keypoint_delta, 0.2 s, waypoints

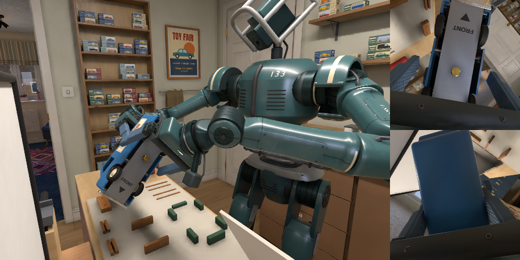R -139 155 516, 33 26 -91, 54 74 41, 78. L -116 161 475, -83 39 40, -54 -74 -39, 110. Base. Camera 390, 0 21 98, 100 2 0

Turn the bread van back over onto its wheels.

R500498504502508503492494495 L533484480503496513504503497 B500500500
